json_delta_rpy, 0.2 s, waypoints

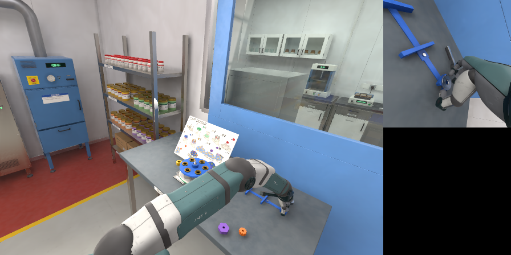R 330 -705 8, -19 -16 -97, 63 -77 0, 29, tips 16 17 107, 16 77 107, 6 43 74. Base. Camera -208 -69 729, 89 -22 -40, -22 -97 5

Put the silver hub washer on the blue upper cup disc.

{"arm": {"position": {"x": 0.0, "y": 0.0, "z": 0.2}, "rotation": {"roll": 0.0, "pitch": 0.1, "yaw": -0.1}, "grip": 0.24, "thumb": {"thumb_x": 0.1, "thumb_y": 4.3, "thumb_z": -0.8}, "index": {"index_x": 0.0, "index_y": -4.0, "index_z": 0.0}, "middle": {"middle_x": 0.3, "middle_y": 0.0, "middle_z": 0.5}}, "base": {"forward": -0.1, "left": 0.0, "turn_left": 0.0}}
